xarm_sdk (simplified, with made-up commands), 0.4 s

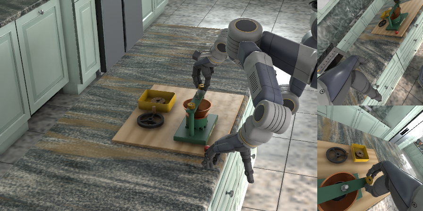R 482 -295 1039, 0 1 -100, 62 -78 -1, 20, tips 15 31 124, 24 66 125, 6 65 125, -10 42 56, -22 42 51. L 369 290 1084, 0 0 -100, -82 57 0, 96, tips 15 12 123, 21 -105 124, 4 -106 125, -13 -107 122, -28 -104 102. Base. Camera 384 1392 1865, 14 -87 -47, -99 -14 -3
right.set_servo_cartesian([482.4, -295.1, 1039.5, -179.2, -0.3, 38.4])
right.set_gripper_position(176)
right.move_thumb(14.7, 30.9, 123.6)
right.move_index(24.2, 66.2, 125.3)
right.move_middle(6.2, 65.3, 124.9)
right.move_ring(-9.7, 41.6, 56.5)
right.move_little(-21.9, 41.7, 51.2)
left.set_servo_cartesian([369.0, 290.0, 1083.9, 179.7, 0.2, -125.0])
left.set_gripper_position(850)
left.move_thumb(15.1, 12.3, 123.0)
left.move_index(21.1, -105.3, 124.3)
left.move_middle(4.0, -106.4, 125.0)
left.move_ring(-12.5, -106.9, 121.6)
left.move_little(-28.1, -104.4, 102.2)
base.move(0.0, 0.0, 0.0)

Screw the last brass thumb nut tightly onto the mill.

right.set_servo_cartesian([483.1, -294.5, 1041.0, -179.9, -0.2, 11.9])
right.set_gripper_position(231)
right.move_thumb(14.1, 27.4, 123.9)
right.move_index(24.3, 69.8, 125.5)
right.move_middle(6.2, 69.2, 125.2)
right.move_ring(-9.7, 41.0, 57.5)
right.move_little(-21.9, 41.1, 52.2)
left.set_servo_cartesian([368.9, 290.1, 1084.0, 179.8, 0.2, -125.0])
left.move_thumb(15.1, 12.0, 123.1)
left.move_index(21.1, -105.7, 124.2)
base.move(0.0, 0.1, 0.0)
